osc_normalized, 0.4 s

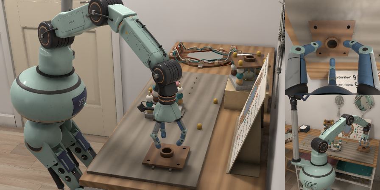R 530 -344 864, -1 0 -100, 51 86 0, 65, tips 0 -40 147, 35 20 147, -35 20 147. Base. Camera 832 -1617 1640, -26 87 -42, 96 27 -3

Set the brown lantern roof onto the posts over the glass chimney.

[0.004, -0.005, -0.067, 0.000, 0.000, 0.000, 0.20, 0.000, 0.034, -0.010, -0.039, -0.023, -0.010, 0.040, -0.024, -0.013, 0.000, 0.000, 0.000]
